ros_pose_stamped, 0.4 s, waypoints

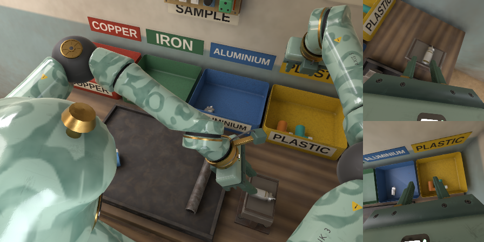R 736 -218 253, 50 7 -86, 16 -99 1, 48. L 435 -202 124, 21 -57 -80, -94 -33 -1, 35. Base. Camera 86 -189 711, 58 29 -76, 45 -89 0
right_pose: {position: {x: 0.7357, y: -0.2178, z: 0.2532}, orientation: {x: -0.961, y: -0.081, z: -0.263, w: 0.016}}
right_gripper: {position: 0.0483}
left_pose: {position: {x: 0.4353, y: -0.2024, z: 0.1240}, orientation: {x: 0.771, y: -0.551, z: 0.262, w: 0.181}}
left_gripper: {position: 0.0352}
base: {forward: 0.0000, left: 0.0000, turn_left: 0.000}

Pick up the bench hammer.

right_pose: {position: {x: 0.7361, y: -0.2181, z: 0.2533}, orientation: {x: -0.961, y: -0.081, z: -0.264, w: 0.016}}
left_pose: {position: {x: 0.4425, y: -0.1612, z: 0.1131}, orientation: {x: 0.833, y: -0.429, z: 0.307, w: 0.164}}
left_gripper: {position: 0.0397}
base: {forward: 0.0001, left: 0.0000, turn_left: 0.000}
